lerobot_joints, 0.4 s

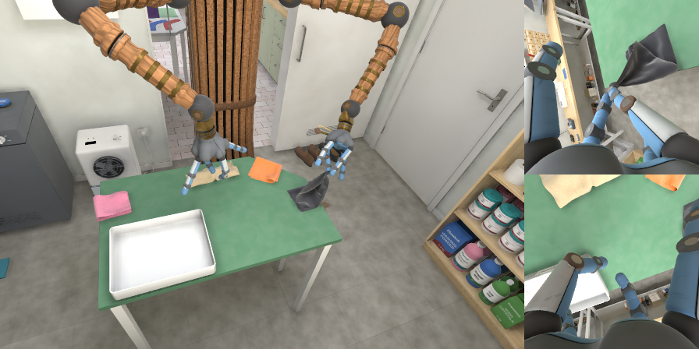R joints 47 100 -125 112 88 -45 36, 618 -221 1060, 6 15 -99, 89 44 12, 29, tips 0 -24 179, 146 0 158, 0 24 179, -146 0 158. L joints 59 91 -141 109 141 15 1, 673 262 1006, 58 -49 -65, -81 -44 -39, 0, tips 0 6 182, 115 0 177, 0 -10 184, -115 0 177. Torso joints 555. Base. Camera 1398 -402 1860, -64 30 -70, 34 94 9
{"right_j1.pos": 46.7, "right_j2.pos": 99.9, "right_j3.pos": -124.9, "right_j4.pos": 111.9, "right_j5.pos": 87.6, "right_j6.pos": -44.9, "right_j7.pos": 35.7, "right_grip.pos": 15, "right_thumb_x.pos": 0.0, "right_thumb_y.pos": -24.0, "right_thumb_z.pos": 179.1, "right_index_x.pos": 145.6, "right_index_y.pos": 0.0, "right_index_z.pos": 158.0, "right_middle_x.pos": 0.1, "right_middle_y.pos": 24.1, "right_middle_z.pos": 179.3, "right_ring_x.pos": -146.1, "right_ring_y.pos": 0.1, "right_ring_z.pos": 157.5, "left_j1.pos": 58.8, "left_j2.pos": 90.8, "left_j3.pos": -140.7, "left_j4.pos": 109.4, "left_j5.pos": 141.0, "left_j6.pos": 15.5, "left_j7.pos": 0.8, "left_grip.pos": 0, "left_thumb_x.pos": 0.0, "left_thumb_y.pos": 6.0, "left_thumb_z.pos": 181.8, "left_index_x.pos": 115.4, "left_index_y.pos": 0.2, "left_index_z.pos": 177.3, "left_middle_x.pos": 0.1, "left_middle_y.pos": -9.8, "left_middle_z.pos": 183.7, "left_ring_x.pos": -115.1, "left_ring_y.pos": -0.3, "left_ring_z.pos": 177.0, "t1.pos": 555.0, "forward.pos": 0.0, "left.pos": 0.0, "turn_left.pos": 0.0}

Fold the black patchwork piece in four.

{"right_j1.pos": 48.7, "right_j2.pos": 99.2, "right_j3.pos": -124.6, "right_j4.pos": 113.1, "right_j5.pos": 85.6, "right_j6.pos": -42.4, "right_j7.pos": 36.4, "right_grip.pos": 15, "right_thumb_x.pos": 0.0, "right_thumb_y.pos": -24.1, "right_thumb_z.pos": 179.0, "right_index_x.pos": 145.8, "right_index_y.pos": 0.0, "right_index_z.pos": 157.4, "right_middle_x.pos": 0.1, "right_middle_y.pos": 24.2, "right_middle_z.pos": 179.2, "right_ring_x.pos": -145.8, "right_ring_y.pos": 0.1, "right_ring_z.pos": 157.6, "left_j1.pos": 57.7, "left_j2.pos": 93.5, "left_j3.pos": -140.0, "left_j4.pos": 109.7, "left_j5.pos": 142.7, "left_j6.pos": 11.5, "left_j7.pos": 2.6, "left_grip.pos": 0, "left_thumb_x.pos": 0.0, "left_thumb_y.pos": -14.5, "left_thumb_z.pos": 170.4, "left_index_x.pos": 115.2, "left_index_y.pos": 0.2, "left_index_z.pos": 177.5, "left_middle_x.pos": 0.2, "left_middle_y.pos": 22.7, "left_middle_z.pos": 164.7, "left_ring_x.pos": -115.2, "left_ring_y.pos": -0.3, "left_ring_z.pos": 176.9, "t1.pos": 555.1, "forward.pos": 0.0, "left.pos": 0.0, "turn_left.pos": 0.0}
